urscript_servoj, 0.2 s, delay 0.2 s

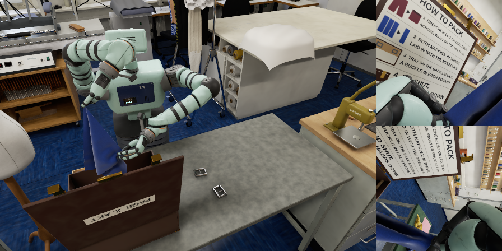R joints 150 33 -118 57 146 -135 85, 539 -164 523, -23 -64 -74, 94 -33 -1, 0, tips 5 44 101, 15 23 96, 2 48 109. L joints 106 44 -95 105 163 40 8, 559 -106 305, 11 -98 -18, -99 -11 0, 0, tips 10 -37 104, 18 -40 105, 3 -39 106. Torso joints 223. Base. Camera 1261 -24 935, -77 20 -61, 27 96 -2
servoj([2.6201, 0.5722, -2.0524, 0.9944, 2.5466, -2.3523, 1.4799]) # right
rq_move(255) # right
set_thumb([0.005, 0.044, 0.101]) # right
set_index([0.015, 0.023, 0.096]) # right
set_middle([0.002, 0.048, 0.109]) # right
servoj([1.8466, 0.7714, -1.6619, 1.8280, 2.8431, 0.6901, 0.1348]) # left
rq_move(255) # left
set_thumb([0.010, -0.037, 0.104]) # left
set_index([0.018, -0.040, 0.105]) # left
set_middle([0.003, -0.039, 0.106]) # left
set_torso([0.223])
set_base([0.000, 0.000, 0.0000])

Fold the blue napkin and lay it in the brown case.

servoj([2.6253, 0.6878, -2.0019, 1.1360, 2.4478, -2.2704, 1.4427]) # right
set_thumb([0.017, 0.073, 0.083]) # right
set_index([0.015, 0.017, 0.092]) # right
set_middle([0.005, 0.025, 0.096]) # right
servoj([1.8361, 0.8522, -1.6559, 1.7691, 2.6775, 0.3166, 0.4172]) # left
set_thumb([0.019, -0.072, 0.082]) # left
set_index([0.014, -0.016, 0.090]) # left
set_middle([0.005, -0.026, 0.097]) # left
set_base([0.000, 0.000, -0.0001])
